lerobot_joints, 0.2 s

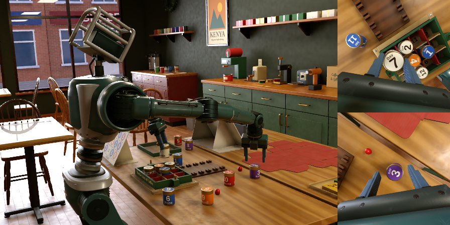R joints 84 15 -107 35 -67 59 -31, 675 -168 91, 20 23 -95, 72 -69 -2, 66. L joints 93 49 -109 134 -113 63 46, 353 114 139, 21 -22 -95, -70 -71 1, 46. Torso joints 431. Base. Camera -385 -1510 621, 42 89 -18, 90 -44 -4
{"right_j1.pos": 83.5, "right_j2.pos": 15.1, "right_j3.pos": -107.3, "right_j4.pos": 34.6, "right_j5.pos": -67.2, "right_j6.pos": 58.8, "right_j7.pos": -31.4, "right_grip.pos": 60, "left_j1.pos": 92.8, "left_j2.pos": 48.5, "left_j3.pos": -109.0, "left_j4.pos": 133.7, "left_j5.pos": -113.2, "left_j6.pos": 63.5, "left_j7.pos": 46.2, "left_grip.pos": 42, "t1.pos": 431.3, "forward.pos": 0.0, "left.pos": 0.0, "turn_left.pos": 0.0}

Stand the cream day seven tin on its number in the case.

{"right_j1.pos": 83.7, "right_j2.pos": 15.5, "right_j3.pos": -107.7, "right_j4.pos": 35.8, "right_j5.pos": -67.7, "right_j6.pos": 57.9, "right_j7.pos": -30.1, "right_grip.pos": 60, "left_j1.pos": 91.7, "left_j2.pos": 48.4, "left_j3.pos": -109.4, "left_j4.pos": 133.3, "left_j5.pos": -114.6, "left_j6.pos": 63.0, "left_j7.pos": 46.4, "left_grip.pos": 38, "t1.pos": 431.3, "forward.pos": -0.2, "left.pos": 0.0, "turn_left.pos": 0.0}
